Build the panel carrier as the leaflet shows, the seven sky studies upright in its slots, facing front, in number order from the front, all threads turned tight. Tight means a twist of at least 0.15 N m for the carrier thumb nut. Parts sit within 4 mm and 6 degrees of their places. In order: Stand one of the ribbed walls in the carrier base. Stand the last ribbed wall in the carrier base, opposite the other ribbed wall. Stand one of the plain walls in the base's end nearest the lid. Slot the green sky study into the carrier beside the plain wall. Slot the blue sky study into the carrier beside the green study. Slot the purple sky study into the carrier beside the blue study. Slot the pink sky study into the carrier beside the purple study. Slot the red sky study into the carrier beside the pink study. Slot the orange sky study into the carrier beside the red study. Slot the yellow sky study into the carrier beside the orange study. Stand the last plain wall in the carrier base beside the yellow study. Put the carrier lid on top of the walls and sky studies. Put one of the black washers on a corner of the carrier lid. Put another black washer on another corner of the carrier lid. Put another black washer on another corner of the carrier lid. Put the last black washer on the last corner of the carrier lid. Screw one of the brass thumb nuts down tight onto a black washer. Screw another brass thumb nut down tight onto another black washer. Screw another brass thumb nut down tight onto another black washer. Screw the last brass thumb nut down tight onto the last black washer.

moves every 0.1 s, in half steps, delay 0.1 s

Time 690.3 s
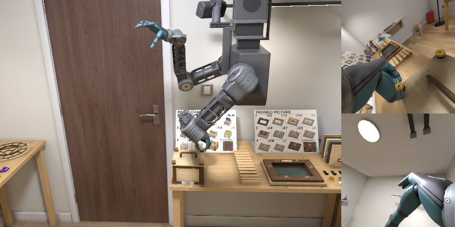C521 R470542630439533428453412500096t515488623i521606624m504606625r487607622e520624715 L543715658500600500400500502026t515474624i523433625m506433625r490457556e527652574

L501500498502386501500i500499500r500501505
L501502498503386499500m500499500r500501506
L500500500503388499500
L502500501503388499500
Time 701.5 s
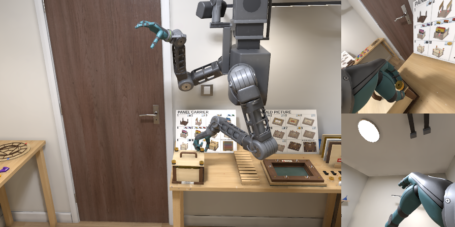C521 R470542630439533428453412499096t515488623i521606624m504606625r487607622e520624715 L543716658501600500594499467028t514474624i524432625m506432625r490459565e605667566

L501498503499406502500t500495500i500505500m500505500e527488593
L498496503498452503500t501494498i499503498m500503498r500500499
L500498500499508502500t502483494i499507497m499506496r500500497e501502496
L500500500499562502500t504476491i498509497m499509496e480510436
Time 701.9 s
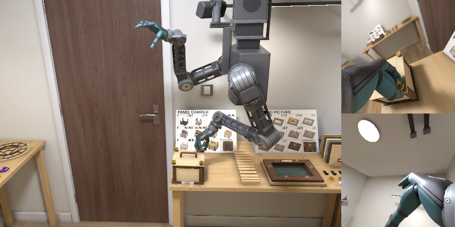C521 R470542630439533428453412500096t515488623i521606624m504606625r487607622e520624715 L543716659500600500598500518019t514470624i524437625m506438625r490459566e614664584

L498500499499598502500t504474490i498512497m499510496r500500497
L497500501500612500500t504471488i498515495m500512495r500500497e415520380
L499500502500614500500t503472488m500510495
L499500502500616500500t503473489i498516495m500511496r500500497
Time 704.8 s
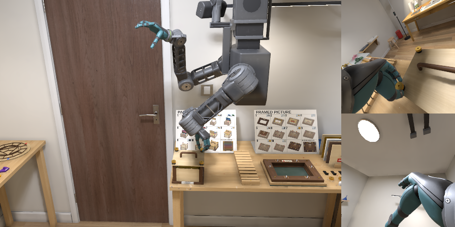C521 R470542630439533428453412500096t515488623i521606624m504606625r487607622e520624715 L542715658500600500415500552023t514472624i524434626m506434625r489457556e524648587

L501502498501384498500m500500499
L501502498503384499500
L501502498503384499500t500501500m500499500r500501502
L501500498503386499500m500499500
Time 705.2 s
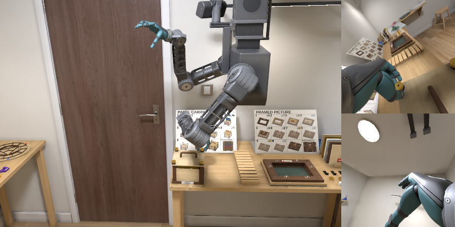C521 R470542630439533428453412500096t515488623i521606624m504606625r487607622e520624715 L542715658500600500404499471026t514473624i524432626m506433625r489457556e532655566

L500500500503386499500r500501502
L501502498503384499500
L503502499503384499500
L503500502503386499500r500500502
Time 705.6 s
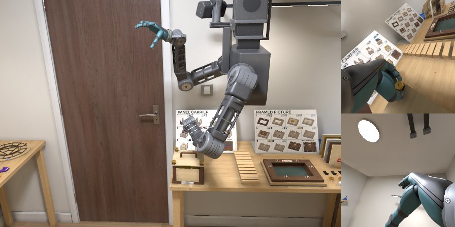C521 R470542630439533428453412500096t515488623i521606624m504606625r487607622e520624715 L543715657500600499457499410027t514474624i524432626m506432625r489458558e549659549

L502500504503386499500
L501500503502384501500
L502500501502384501500r501501504
L502500501502384501500t501501500r501501505
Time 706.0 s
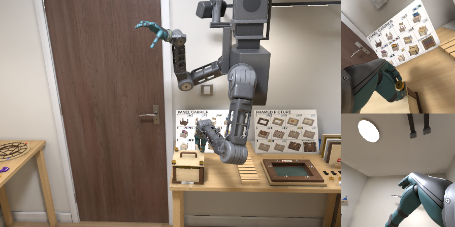C521 R470542630439533428453412500096t515488623i521606624m504606625r487607622e520624715 L543716658501600500527499404027t514474624i524432626m506432625r489458560e570665548

L500500500501384503500
L500500500499384502500m501500500r500500503
L500500500499384502500t500495500i500506499m501504500r500500502e619482621
L500498500499384502500t500495500e579480623
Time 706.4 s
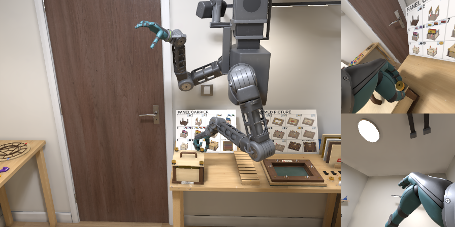C521 R470542630439533428453412499096t515488623i521606624m504606625r487607622e520624715 L543716658502600501589499455028t515475624i524432626m506432625r490459565e604667565

L499496502498402503500i500505500m500504500e532488599
L499496502498446503500t500496499i499501500m500501500
L497498501499500502500t503481494i498508498m499507497r500500498e501498503
L500502500500556500500t505467486i498514494m499513493r500500497e483508443
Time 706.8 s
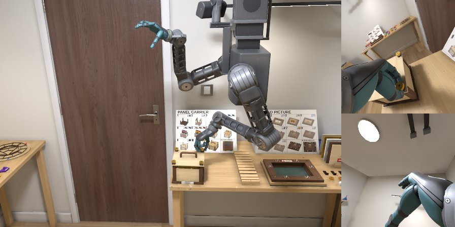C521 R470542630439533428453412499096t515488623i521606624m504606625r487607622e520624715 L543716658500600500598500518021t513472625i524437625m507436625r490460566e614664584

L498502499499594502500i498514494m499512494
L497500501499612502500t504474490i498514495m500509496r500500497e417520379
L497500501500616500500t503473490i498516495m500510497r500500497
L497498501500616500500t503474490i498516495
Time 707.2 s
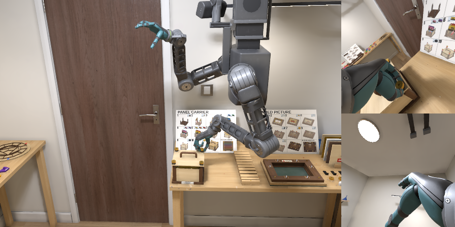C521 R470542630439533428453412500096t515488623i521606624m504606625r487607622e520624715 L543716658500600499593500462015t514468623i523437625m506439623r490459563e605667567

L500498500500614500500t503477491i498514495m499508497r500500497e340492412
L502500501501612498500t502481494i498510497m499506498
L501500498501612498500t501488496i499507498m500504498r500499497
L501498498501612498500t501490497i499506498m500502499
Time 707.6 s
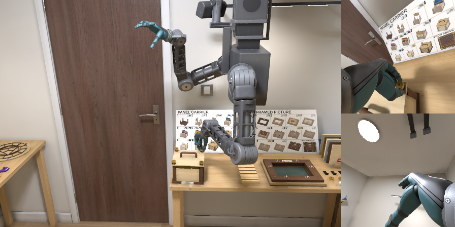C521 R470542630439533428453412500096t515488623i521606624m504606625r487607622e520624715 L543716658499600499535500406015t514468624i523437625m506439624r490459559e574666549

L501500498498614499500t501492498r500499498e355458515
L501498498497616498500i499508498r500499499
L501498498497616498500t500488497i499511497m500506498e397468563
L499498497498616499500t501485495i499512496m500507497r499499499
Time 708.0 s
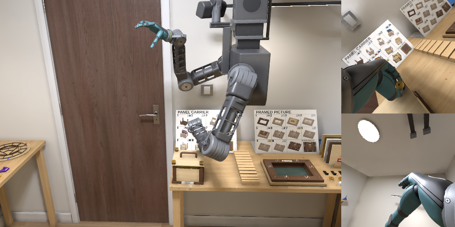C521 R470542630439533428453412500096t515488623i521606624m504606625r487607622e520624715 L542716658499600500446499416017t515468624i523435625m506438624r490458556e538656554

L499498497498616499500t500487496
L498498499498616499500t501489497i499511497m500505498
L496498499498616499500
L496498499497616501500t501490497i498510497
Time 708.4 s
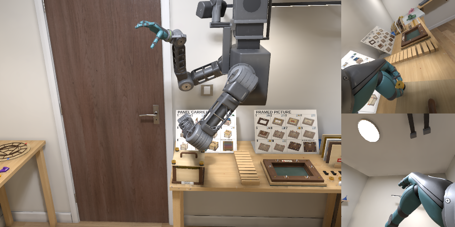C521 R470542630439533428453412500096t515488623i521606624m504606625r487607622e520624715 L543716658500600501404500473016t514467624i524436625m506438624r489457556e528652568

L496498499496616502500t501491497i498509497
L496498499496616502500t501492497m500505498
L493498500496602502500e492478579
L493498500497560501500t502490497
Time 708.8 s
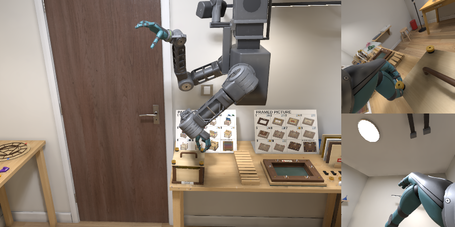C521 R470542630439533428453412500096t515488623i521606624m504606625r487607622e520624715 L543716658501600501421500561016t513469624i524437625m506438624r489457556e522645593

L495498497t503485496i499510498m500506498
Lt503482494i499511497m500507497
hold
Lt503488497i499507498m500505498
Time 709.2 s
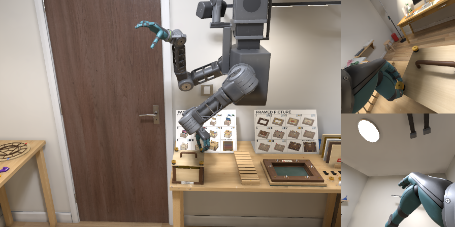C521 R470542630439533428453412500096t515488623i521606624m504606625r487607622e520624715 L543716659501600500432500574016t512469624i524438625m506439624r489457556e522645595

L493496496t501497500i499501500m500501500
L493494496499484502500t501502500i499498500m500498500
L493496496501444503500t501503500i500496500m500496500
L495498497502406501500t501504500i500496500m500497500
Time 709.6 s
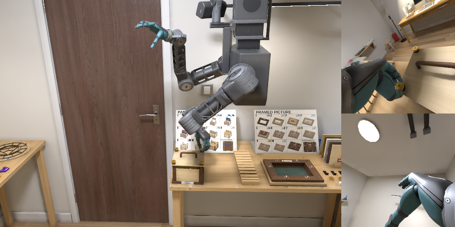C521 R470542630439533428453412500096t515488623i521606624m504606625r487607622e520624715 L543715658501600500429500571019t511470624i524437626m506437625r489457556e522645594

L498500496501388498500i500497500m500499499
L499500497501384498500t500502500
L501500498501384498500
L501500498501386498500
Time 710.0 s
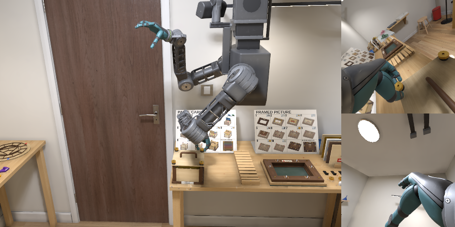C521 R470542630439533428453412500096t515488623i521606624m504606625r487607622e520624715 L542715658500600500400500504026t512474624i524433626m506433625r489457556e526651577

L500502500501386498500
L500502500502386501500
L501502498502384501500
L503502499503384499500m499502500
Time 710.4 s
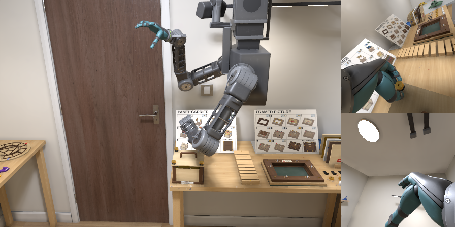C521 R470542630439533428453412500096t515488623i521606624m504606625r487607622e520624715 L542715658500600499429499429027t512474624i524432626m506433624r489457556e538657557

L502502501503386499500m499502499
L502502501503386499500
L502500501502388501500
L502500501502390501500t501500500m501499501r500501502e668532533
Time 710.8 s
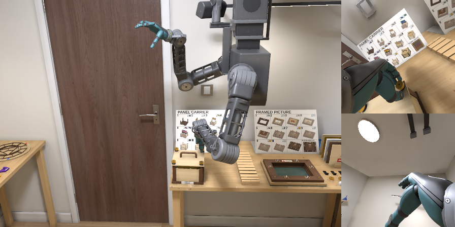C521 R470542630439533428453412500096t515488623i521606624m504606625r487607622e520624715 L543716658501600500505500400026t512474624i524432626m505435624r489457556e560663546

L499500502501388503500
L502502501499386502500m501498501r500501504
L502502501499384502500t501501501i500499500r501501505e649496605
L500500500499384502500t502496501i500506500m500504501r501502508
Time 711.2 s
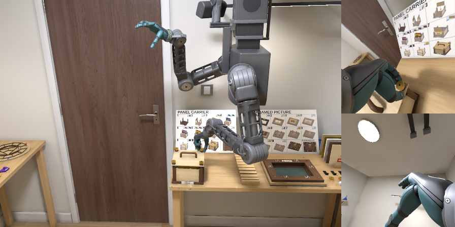C521 R470542630439533428453412499096t515488623i521606624m504606625r487607622e520624715 L543716658501600500575499434026t513474624i524432626m506433625r489458558e595667558

L499498502499384502500t502495500i500505500e593478627
L501498503499396502500t501495500i500505500e539488606
L499498502499436502500t502490497i500503498m500503498r500499500
L497498501499488502500t503484495i499506497m500504497r500500497e490504508
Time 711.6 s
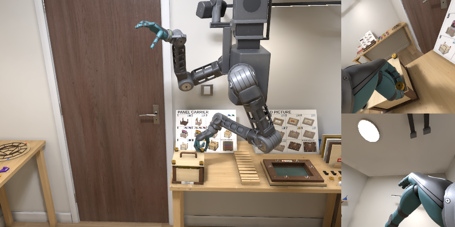C521 R470542630439533428452412499096t515488623i521606624m504606625r487607622e520624715 L543716658501600501599499515021t513472625i524437626m506437626r490460566e613664583

L500500500499546502500t503485496i499504499
L497498501499590502500t503484495i499506498m500503498r500500497
L497500501499610502500t503478492i498511496m500507497r500500497
L497500501499614502500t502478492i498512496r500500497
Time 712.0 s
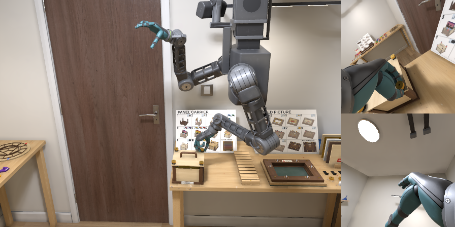C521 R470542630439533428453412500096t515488623i521606624m504606625r487607622e520624715 L543716658500600500597500476016t515469624i524436625m506439623r490460562e604667567

L499498502500616500500t502478492i498513496r500500497
L499498502500616500500t502476491i498514495m499508497r500499497
L500498500500614500500t502477492
L502496501500612500500t502480493i498514496m500507498r500499498
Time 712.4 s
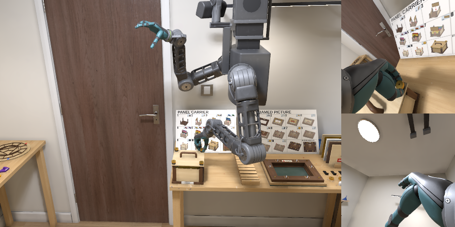C521 R470542630439533428453412500096t515488623i521606624m504606625r487607622e520624715 L543716658499600500548500412014t514467623i524436625m506440623r490459558e575666549

L503496499498610499500t503482494i499512497m500505498r500499498
L501498498499610497500t502486495i499510497m500504498
L501498498499612497500t502490497i499508498m500502499r500499499
L501496498498616499500t502493498i498507498m501501499r499499499e392466557
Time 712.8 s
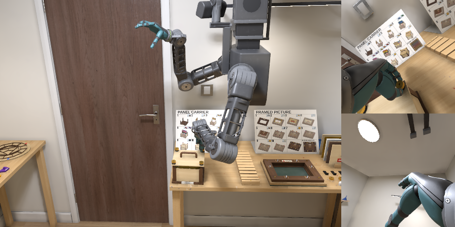C521 R470542630439533428453412500096t515488623i521606624m504606625r487607622e520624715 L542716658499600500481500402014t513466623i525435626m506440624r490458556e551660547

L500496500498616499500t501494499
L497496501498616499500m500501500
L497496501498618499500i498511497
L496496499497618501500i499508498m500501500
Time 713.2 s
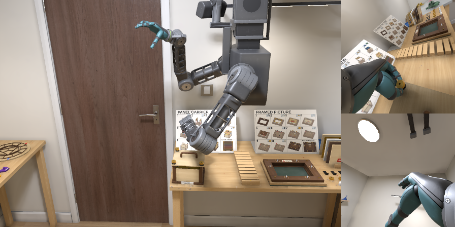C521 R470542630439533428453412500096t515488623i521606624m504606625r487607622e520624715 L543716658500600501410500457015t514465624i524433626m506439624r489457555e528652567

L496498499499616502500t500497499
L494498498499616502500t500498499i499508498m501500499e460462606
L496498499497616501500t500499499i499507498
L493498500496612502500r501500501
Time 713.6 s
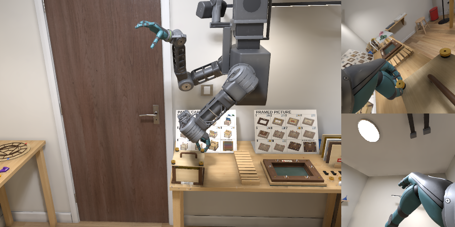C521 R470542630439533428453412500096t515488623i521606624m504606625r487607622e520624715 L543716658500600502404500528015t513466624i524433626m506438625r489457555e522647583

L494498498496574502500t502496499i498510497m500502499e500486558
L495498497497530501500t503490497i498512496m500505498
L497498498t503484495i498514496m499509497
L496498499499502502500t504482494
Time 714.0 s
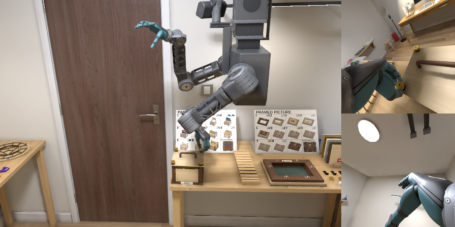C521 R470542630439533428453412500096t515488623i521606624m504606625r487607622e520624715 L542716658501600501432500573016t512468624i524436625m506438624r490457556e521644595

hold
Lt504485496i498511497m500506498
L495498497t502493498i499505498m500502499
L493496496500498500500t500501500i500499500m500499500
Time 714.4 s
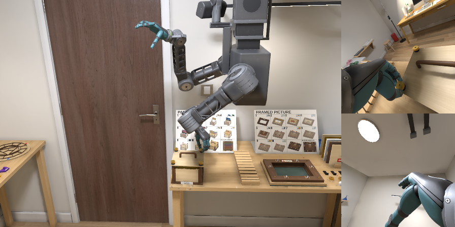C521 R470542630439533428453412500096t515488623i521606624m504606625r487607622e520624715 L542715658500600500432500574015t512468624i524437625m506439624r490457556e521644595

L492496494500468500500t500502500i500497500m500497500
L493498496500430500500t500504500i500496500m500496500
L496500495500404500500
L499500497500396500500
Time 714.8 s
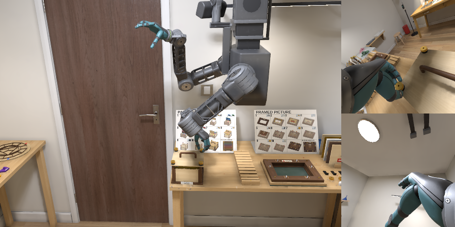C521 R470542630439533428453412500096t515488623i521606624m504606625r487607622e520624715 L541715657500600500412500548023t511472624i524433625m506434625r490457556e521646590

L501500498500394500500m500501499
L501500498501396498500e531522403
L501500498503396499500
L498502499503396499500
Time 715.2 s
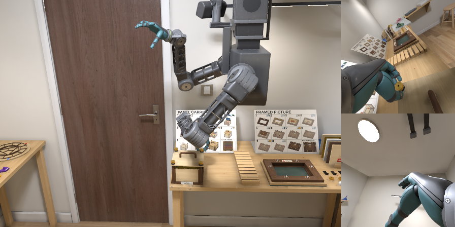C521 R470542630439533428453412500096t515488623i521606624m504606625r487607622e520624715 L542715657500600499404500474025t512473624i524432625m506434624r490457556e527651571

L500502500503396499500
L501502498503396499500
L503502499503396499500m500502500
L503502499502396501500
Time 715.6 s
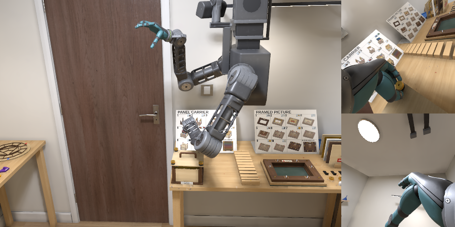C521 R470542630439533428453412500096t515488623i521606624m504606625r487607622e520624715 L542715657500600500449500414025t512473624i524432625m506433624r490457556e538655553

L502502501502396501500
L502500501502396501500e635542489
L503500502502394501500
L503502502502394501500m500499500
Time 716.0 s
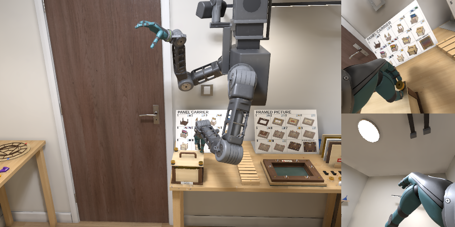C521 R470542630439533428453412500096t515488623i521606624m504606625r487607622e520624715 L542716657501600500531500405024t512473624i524432625m506435624r490457556e569664547

L502502501500394500500m500499500
L500500500499394502500t503498500i500502500m500500501r500502508
L502500501499394502500t503496500i500505500m500503501r500503510e631502595
L502500501499396502500r500502508
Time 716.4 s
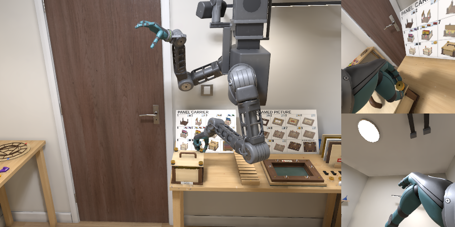C521 R470542630439533428452412499096t515488623i521606624m504606625r487607622e520624715 L542716657501600501588499453022t514471624i524434625m506435625r490460563e599667562

L499500502499426502500t502498500i500501500m501500500
Lt503481494i499508497m500507496r500499499
L498500499496526502500t505468486i498515494m499513493r500500497
L499500502499574502500t505467485i498515494m499514493e433510424
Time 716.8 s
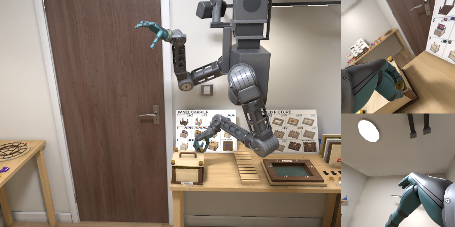C521 R470542630439533428452412500096t515488623i521606624m504606625r487607622e520624715 L543716657501600500597499476015t514468623i524437625m506439623r490459564e607667569

L497498501499600502500t505469486i497516494m500512495r500500497
L497498501499608502500t505471488r500500497
L499498502500610500500t504473489i497516495m500510496e346486418
L499498502500612500500t503475491i498514496m499509497r500500497
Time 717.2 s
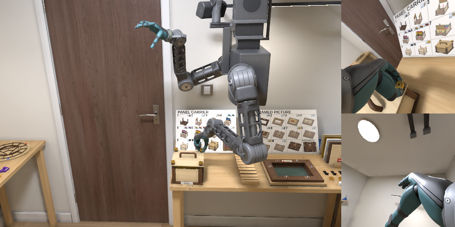C521 R470542630439533428453412500096t515488623i521606624m504606625r487607622e520624715 L542716657499600500555500416015t514467623i523436625m507440624r490460561e581667550

L502498501500612500500t503479492i499511497m499507497
L502498501499610497500t502481493i499512496r500499497
L500498500499610497500t504469486i498519493m500513494e361456513
L501498498498608499500t505462480i497523490m499517491
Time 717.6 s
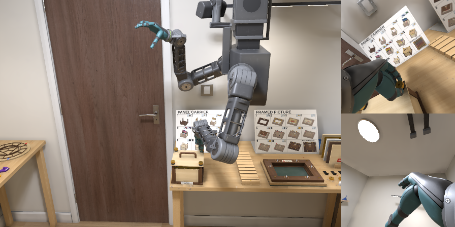C521 R469542630439533428453412500096t515488623i521606624m504606625r487607622e520624715 L542716657499600500489500401015t515467623i524435625m506439624r490459558e556661546

L501496498501578498500r500499499
L501496498501536498500t506461479i495525490m500519491
Li494527489m502512495r499499499
L503496502t505463481m500510496r499499499
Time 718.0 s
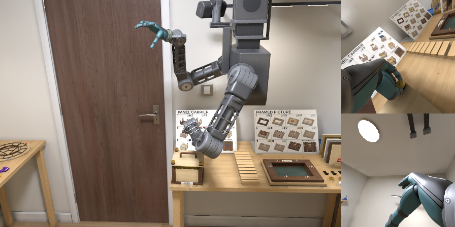C521 R470542630439533428453412500096t515488623i521606624m504606625r487607622e520624715 L542716657500600501447500415009t515465623i520435625m508448621r490458556e539655551

L502496501498502499500t503465482i500525491m498505498
L504500498498506499500t503480490i502513496m499504499
L503502499500512500500t502488495i502510497m500501501r500499499
L504504498500520500500t500495499i500508498m500499502
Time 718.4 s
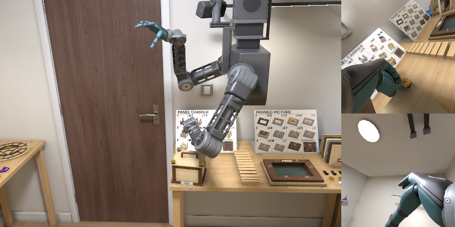C521 R469542630439533428453412500096t515488623i521606624m504606625r487607622e520624715 L541715657500600501445501417000t517450619i522443624m505452620r489457556e539655551

L502504497498530499500t500498500i500507498m501497502
L502504497497536501500t499501501i500505499m501496502
L503504495497538501500t499503501i500503499m501495502
L503504495498538499500t497513504i501498501m501491504r501504511
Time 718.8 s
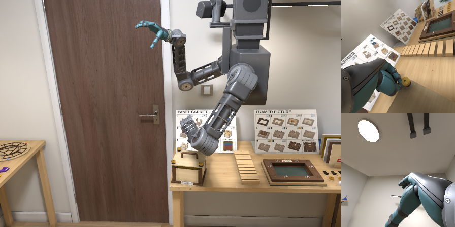C521 R469542630439533428453412500096t515488623i521606624m504606625r487607622e520624715 L541715658500600501428500430000t518453621i523443625m506450621r489456555e535654555

L502504494498536499500
L502504494500524500500
L502504494
L502504494497504501500i501500500
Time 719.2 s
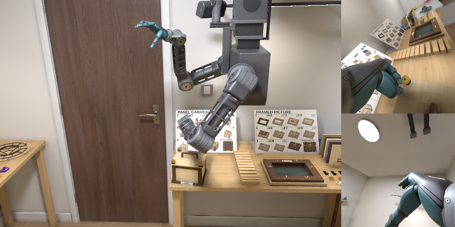C521 R470542630439533428453412499096t515488623i521606624m504606625r487607622e520624715 L541715658500600501416501446008t515465624i523441626m507442625r490460566e531653561

hold
hold
L501500498500500500500
Li501501499
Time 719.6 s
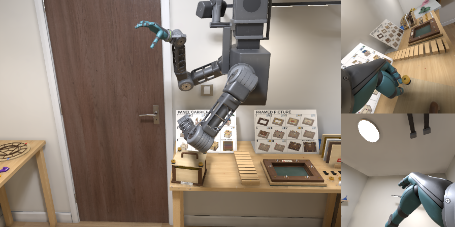C521 R470542630439533428453412500096t515488623i521606624m504606625r487607622e520624715 L541715658500600501415500447009t515465625i524441626m507442625r490460566e531652561

hold
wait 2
Lt500507500i501493500m500493500
Lt500511500i500487500m500488500
Li500485500
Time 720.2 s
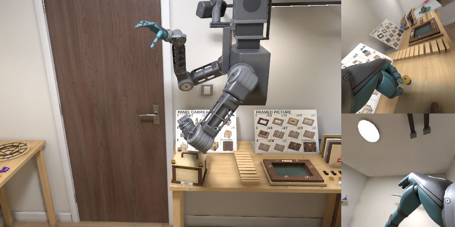C521 R470542630439533428453412500096t515488623i521606624m504606625r487607622e520624715 L541715658500600501415500447011t515466625i525441625m507440625r490460566e531653561

Li500488500
Li499498500
Li499503501
L500498500
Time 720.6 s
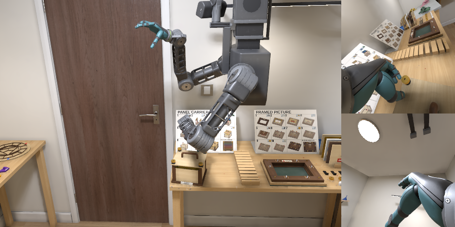C521 R470542630439533428453412500096t515488623i521606624m504606625r487607622e520624715 L542715658500600501415500447033t515476625i524426625m507430625r490460566e531653561

L500492500
L498484499
L498478499
L500474500
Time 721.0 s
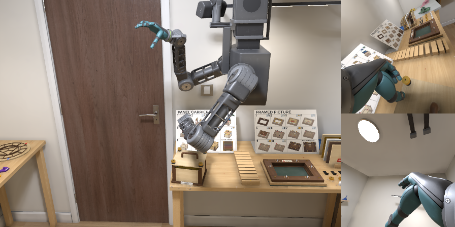C521 R470542630439533428453412500096t515488623i521606624m504606625r487607622e520624715 L542714658500600501415500447032t515476625i524430626m507430625r490460566e530652561

L502476501
L500482500
L500490500
hold
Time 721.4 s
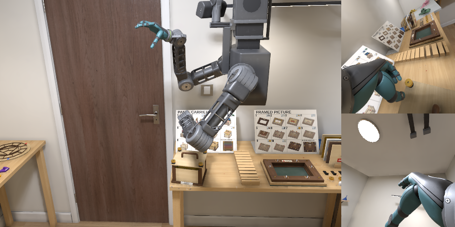C521 R470542630439533428453412500096t515488623i521606624m504606625r487607622e520624715 L542709658500600501415500447032t515476625i524430626m507430625r490460566e529651560

L499498502
hold
L500500500
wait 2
L501500498
